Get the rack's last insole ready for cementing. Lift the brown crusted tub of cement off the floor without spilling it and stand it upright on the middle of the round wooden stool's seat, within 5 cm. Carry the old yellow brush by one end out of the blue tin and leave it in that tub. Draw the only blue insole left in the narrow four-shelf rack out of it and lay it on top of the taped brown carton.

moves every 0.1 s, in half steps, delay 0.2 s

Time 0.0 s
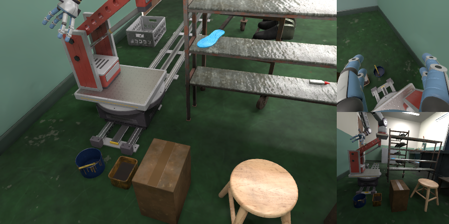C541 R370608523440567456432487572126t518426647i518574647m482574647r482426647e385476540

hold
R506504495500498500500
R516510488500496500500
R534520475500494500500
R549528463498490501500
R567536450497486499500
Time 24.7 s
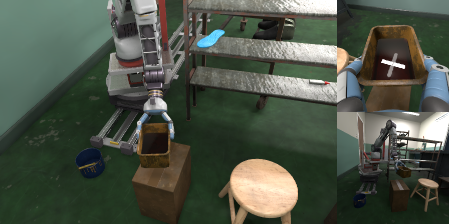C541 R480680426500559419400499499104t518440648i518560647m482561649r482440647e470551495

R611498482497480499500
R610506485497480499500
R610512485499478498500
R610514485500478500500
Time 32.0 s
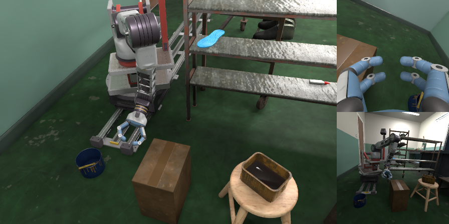C541 R440712446465546418409464519034t519471633i518521629m482523629r482477629e471594469

R409568515502530513500t500504499i500501500m500500501r500500501
R411570514502532513500m500502501r500498501
R413572513503532512500i500505502
R413572513503532512500
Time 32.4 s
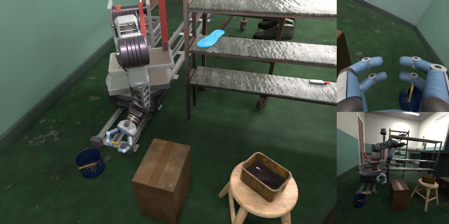C541 R421725449446542427417457537030t519474630i518520629m482521629r482480629e461611463

R418572513504534513500r500499500
R419572512507536514500
R426570511509538514500
R429566510508538512500
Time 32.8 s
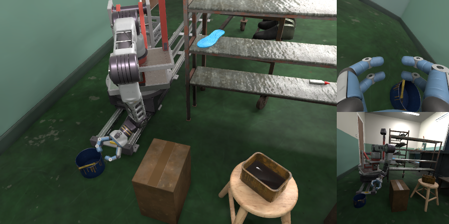C541 R403740452428538442432450553034t519475630i518525631m482525631r482475631e451627460

R437560508508536512500
R443554505510536511500
R449548505510536511500
R457544503511536508500
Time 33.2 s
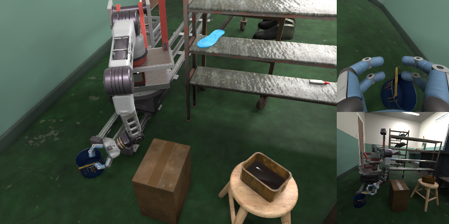C541 R388753455412533465452441565034t519475630i518525631m482525631r482475631e443640461

R464536504511536508500
R470528501512536507500
R477522502512534506500
R485516501509528505500
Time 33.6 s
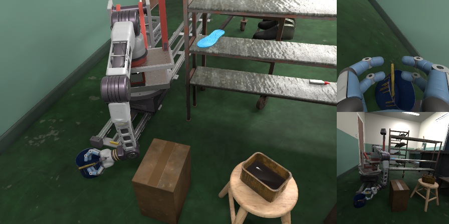C541 R379762456405528490473434570034t519475630i518525631m482525631r482475631e438650463

R491510500506520504500
R493506499505514502500
R496502500503508501500
hold
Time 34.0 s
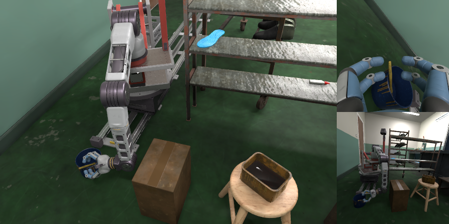C541 R375765457404524511490428569034t519475630i518525631m482525631r482475631e436657465

R500500500
hold
hold
hold
R492506502i500499500r500501500
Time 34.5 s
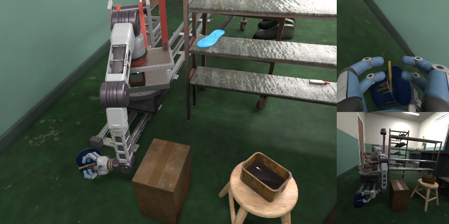C541 R374765457404524515493427568034t519475630i518525631m482525631r482475631e435658466

R484514503t500502501i500498500m500498500r500502500
R471524509t500502500i500497499m500497499r500503499
R463530511498500501500t500505499i500492497m500492497r500508497
R460530513t500502500i500498500m500498500r500502500
R461526510t500502499i500496499m500496499r500504499
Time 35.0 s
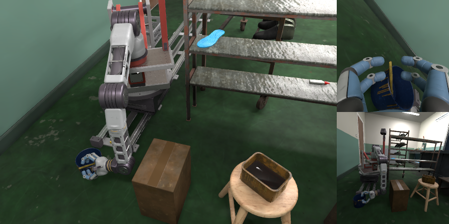C541 R371768458404524515493427568031t519476631i518524631m482524631r482476631e432661467

R468518507500498500500t500505498i500491497m500491497r500509497
R475512508t500501501i500501501m500500501r500500501
R486504502i500503502
hold
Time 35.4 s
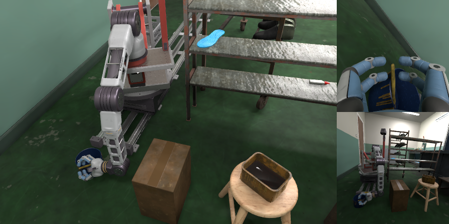C541 R364773460404523515493428569021t519480629i518517629m482518629r482482629e426666470

R500500500t500499500r500497501
Rt500502499i500498500m500499500r500502500
Rt500506500i500495500m500495500r500505500
hold
Ri500495500m500495500r500505500
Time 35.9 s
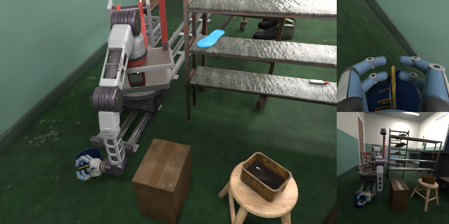C541 R362774460404523514493428569024t519480631i518520631m482520630r482480631e425667470

Rt500503500i500495500m500495500r500505500
Ri500495500m500495500r500505500
Rt500503500i500495500m500495500r500505500
Rt500504500i500495500m500495500r500505500
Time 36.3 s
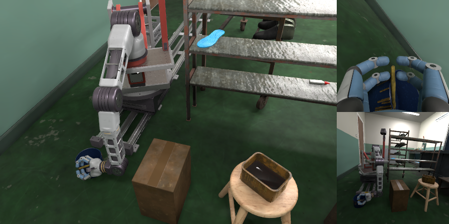C541 R362774460404523514493428569012t519486631i518514631m482514630r482487631e425667470

Rt500504500i500495500m500501500r500500499
Rt500504499i500495500m500501499
Rt500504500i500496500
Rt500504500
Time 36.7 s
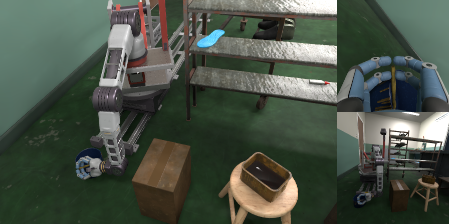C541 R362774460404523514493428569002t519491631i518508631m482511632r482489632e425667470

Rt500502498i500495497m500494498r500506498
Rt500500498i500497497m500496499r500504499
Rt500501498i500496497m500495499r500504499
Rr500504499
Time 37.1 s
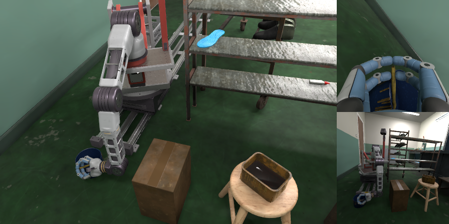C541 R362774460404523514493428569000t519493631i518506631m482512630r482489630e425667470

R499494498
R497484495
R497464490
R497446488m500496498
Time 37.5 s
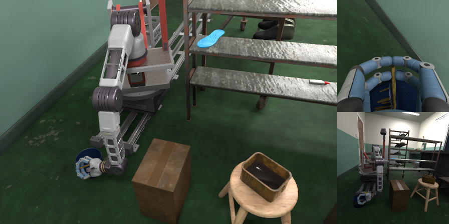C541 R362773460404523514493428569000t519492630i518505630m482511631r482490631e425667470

R497424488
R497408493
R497398495
R498396496
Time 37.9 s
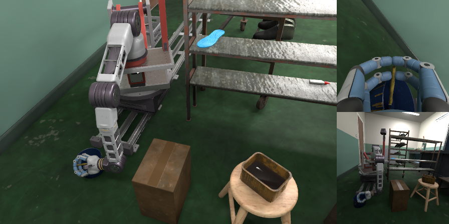C541 R361763458404524514492428569000t519492630i518505630m482511631r482490631e424656466

R500402496t500501499
R501412497
R499432498
R499450498
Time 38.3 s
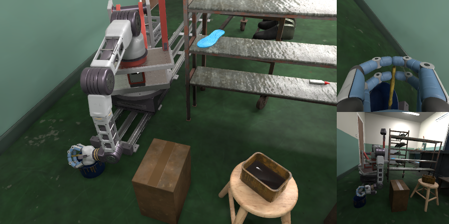C541 R361743458404524514492428569000t519492630i518505630m482511631r482490631e423635462

R500472500
R500486500
hold
hold
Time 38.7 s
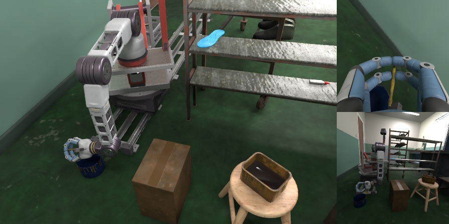C541 R361732457404524514492428569000t519492630i518505630m482511631r482490631e423624461

Ri500498499
hold
hold
hold
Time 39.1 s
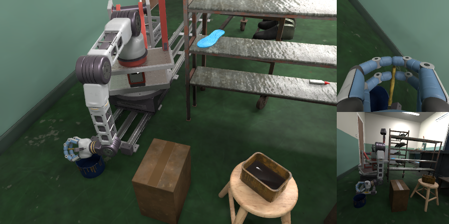C541 R361732458404523514493428569000t519492630i518505630m482511631r482490631e423624461

hold
hold
hold
hold
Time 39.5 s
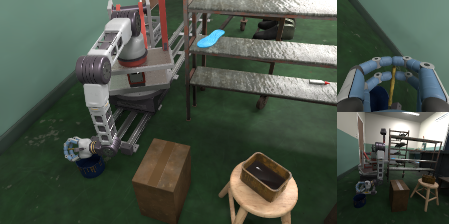C541 R361732458404523514493428569000t519492630i518505630m482511631r482490631e423624461

hold
hold
hold
R510490497498496501500
R522476494496490500500
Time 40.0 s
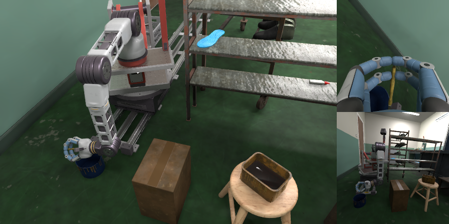C541 R361732458404523514493428569000t519492630i518505630m482511631r482490631e423624461

R539456488493482499500
R551440486493478499500
R566426481493472499500
R575420480490468498500
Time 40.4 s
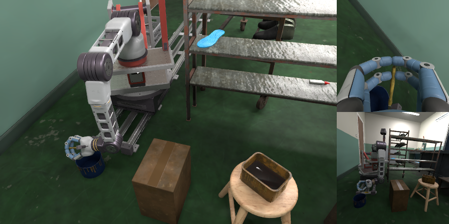C541 R365728456403524507488430570000t519492630i518505630m482511631r482490631e426619461

R582418476489466496500
R584420475489468496500
R585422474489470496500
R587426473491470495500
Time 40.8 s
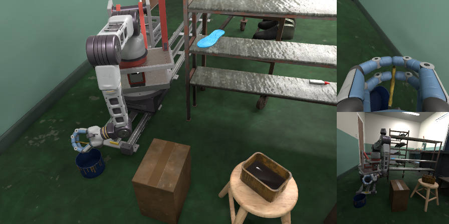C541 R379712452404525485472435570000t519492630i518505630m482511631r482490631e439603462

R589428473491470495500
R591430472491470495500
R591432472491470495500
R593434471493470495500
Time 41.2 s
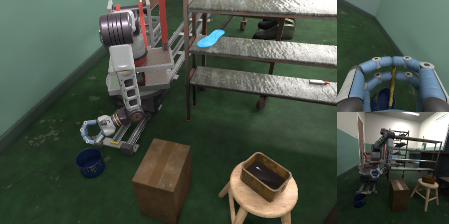C541 R397697446411527464455440567000t519492630i518505630m482511631r482490631e453587467

R594436470492470493500
R596438469492470493500
R594440470494472492500
R596442469494472492500
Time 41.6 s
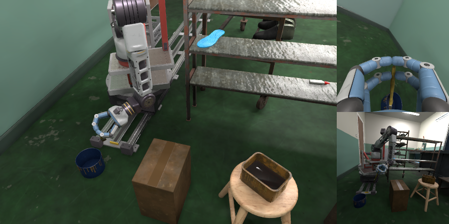C541 R416684440421528445440446559000t519492630i518505630m482511631r482490631e464573476

R598444468494472492500
R601448469496472491500
R600450467496472491500
R601452469496472491500
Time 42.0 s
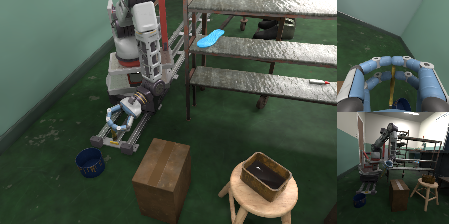C541 R436672433435529429426453548000t519492630i518505630m482511631r482490631e472561486

R602454468496472491500
R604456467497472490500
R603458466497472490500
R606462467497472490500
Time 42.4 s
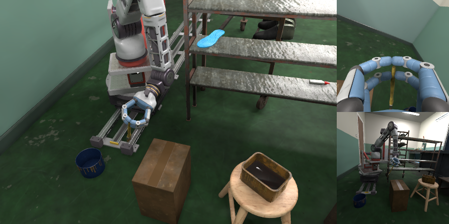C541 R456663427452530418416458534000t519492630i518505630m482511631r482490631e477552496

R606464467497472490500
R606466467499472489500
R608468466499472489500t500501499
R609472468499474489500
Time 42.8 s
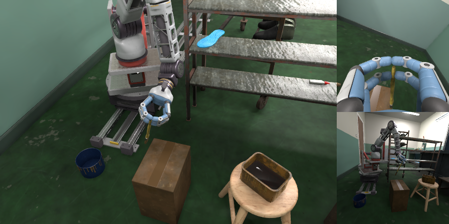C541 R478655420470531410408465518000t519492630i518505630m482511631r482490631e479547503

R609474468501474488500
R609476468502472490500
R610480467502472490500
R610484467502472490500
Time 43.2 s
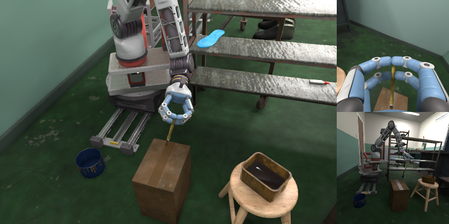C541 R500649413489533406404472502000t519492630i518505630m482511631r482490631e482546507

R610486467504472489500
R610490467504472489500
R611494468504474489500
R611496468504474489500
